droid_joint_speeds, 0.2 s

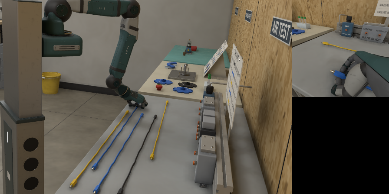R joints 5 80 116 -65 51, 509 0 -3, 39 43 -81, 74 -68 -1, 9, tips 18 30 106, 18 64 107, 7 43 74. Torso joints 857. Base. Camera -503 -1451 582, 57 77 -28, 82 -57 9

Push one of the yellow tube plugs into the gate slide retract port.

[0.00, 0.00, 0.00, 0.00, 0.00, 0.97, 0.000, 0.000, 0.000, 0.000, 0.000, 0.000, 0.000, 0.000, 0.000, -0.001, 0.000, 0.000, 0.00]
